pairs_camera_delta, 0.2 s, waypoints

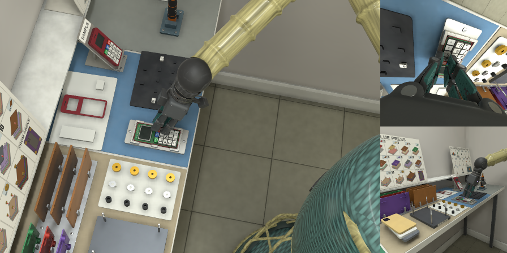R -78 -5 1540, -39 53 76, -14 78 -61, 13. Base. Camera 2245, 5 -41 -91

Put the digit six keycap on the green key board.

position x=+0 y=+0 z=+0 grip=+10 | base forward=+0 left=+0 turn_left=+0.0
